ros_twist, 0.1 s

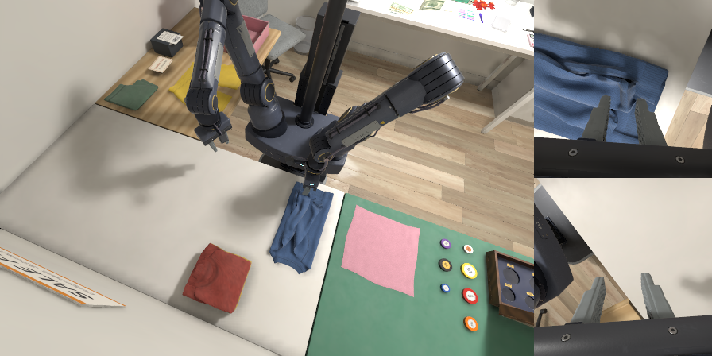R 330 -229 149, -12 6 -99, 88 -46 -14, 40. L 319 117 58, 12 2 -99, -98 -18 -12, 28. Base. Camera 769 96 864, -47 -14 -87, -39 92 6

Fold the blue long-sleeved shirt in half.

right_twist: {linear: {x: -0.007, y: 0.052, z: -0.007}, angular: {x: -0.02, y: -0.07, z: 0.09}}
right_gripper: {position: 0.040}
left_twist: {linear: {x: -0.004, y: 0.019, z: 0.026}, angular: {x: 0.00, y: 0.02, z: -0.09}}
left_gripper: {position: 0.028}
cmd_vel: {linear: {x: 0.000, y: 0.000}, angular: {z: 0.00}}
